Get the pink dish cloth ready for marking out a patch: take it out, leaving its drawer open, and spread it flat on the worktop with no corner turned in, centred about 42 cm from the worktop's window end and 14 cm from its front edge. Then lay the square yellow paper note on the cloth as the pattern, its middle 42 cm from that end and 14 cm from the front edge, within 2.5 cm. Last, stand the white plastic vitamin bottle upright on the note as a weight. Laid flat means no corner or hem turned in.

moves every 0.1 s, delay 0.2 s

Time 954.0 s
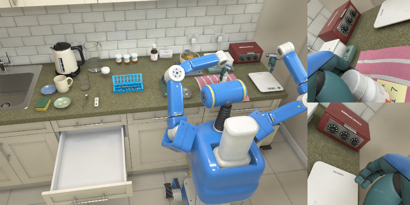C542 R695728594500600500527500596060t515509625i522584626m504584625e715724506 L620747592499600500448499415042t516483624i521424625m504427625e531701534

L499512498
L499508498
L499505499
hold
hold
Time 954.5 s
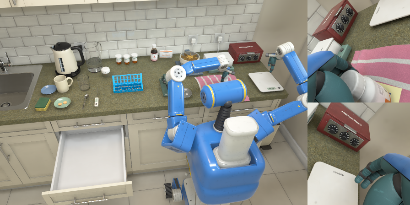C542 R694727594500600500527500596060t515509625i522584626m504584625e715724506 L621751592500600500448500414042t515483624i520424625m504427625e532702535

hold
L500504499t500492499i500506499m500501500
Lt500499500i500500501m500500501
Lt500502500i500498500m500498500
Lt500504500i500496500m500496500
Lt500510500i500490499m500487499
Lt501514500i500487500m500484500
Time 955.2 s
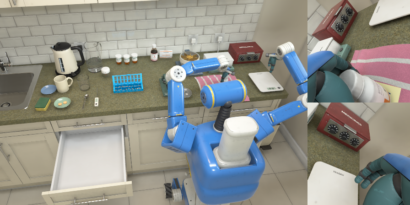C542 R695727594500600500527500596060t515509625i522584626m504584625e715724506 L621753592500600500448500414046t515485624i521422626m504426625e532703536

Lt501509500i500491500m500489500
hold
hold
Lt500499500
L499495499
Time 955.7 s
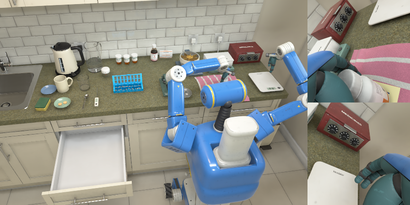C542 R695727594500600500527500596060t515509625i522584626m504584625e715724506 L621753592500600500448500414072t516497624i521410625m504410625e532703536

L499489499
L499479499
L499468498
L496461496
L492459493e500488490
L482461486e490485487
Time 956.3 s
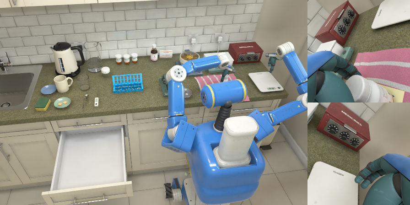C542 R695727594500600500527500596060t515509625i522584626m504584625e715724506 L621744592500600500448500414071t515496624i521410625m504410625e532700534

L472464477e476484483
L462467469e465485481
L457470466e460487478
L457471465
L458472465
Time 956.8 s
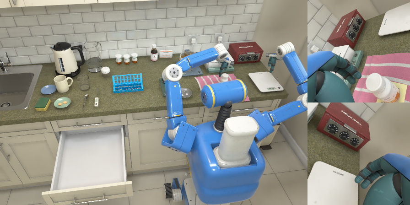C542 R695727594500600500527500596060t515509625i522584626m504584625e715724506 L609726582500600500448500414071t515496624i521410625m504410625e519693525

L464477470
L474483478
L485490487
L494495495
hold
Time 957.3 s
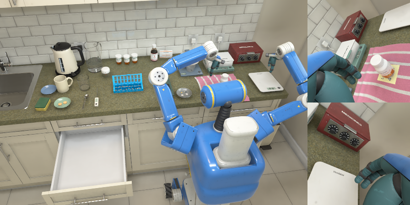C542 R694727594500600500527500596060t515509625i522584626m504584625e715724506 L593716568500600500448501414071t515496624i521410625m504410625e505691516

L500499499
hold
hold
hold
L498499499
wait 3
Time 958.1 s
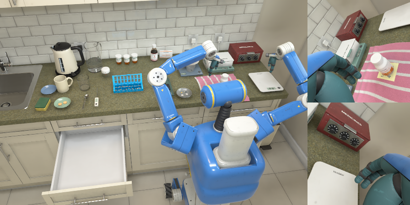C542 R695727594500600500527500596060t515509625i522584626m504584625e715724506 L592715567500600500448500414071t515496624i521410625m504410625e505691515

hold
hold
hold
hold
hold
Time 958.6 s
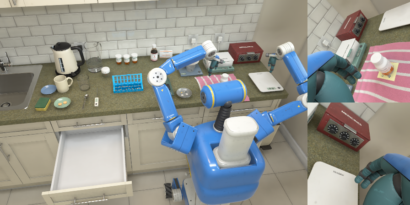C542 R695727594500600500527500596060t515509625i522584626m504584625e715724506 L592715567500600500448500414071t515496624i521410625m504410625e505691515

hold
hold
hold
hold
hold
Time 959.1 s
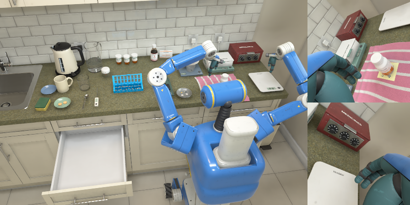C542 R695727594500600500527500596060t515509625i522584626m504584625e715724506 L592715567500600500448500414071t515496624i521410625m504410625e505691515

done
